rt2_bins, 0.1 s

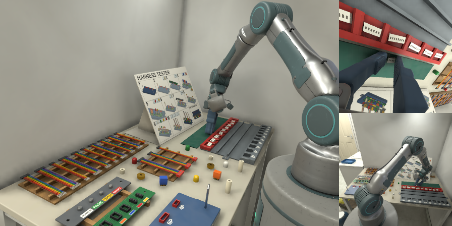R 447 -362 20, -2 33 -95, -3 94 33, 23. Base. Camera 165 756 466, 38 -87 -31, -90 -42 8

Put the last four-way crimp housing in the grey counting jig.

0 128 128 127 127 128 128 225 128 128 128
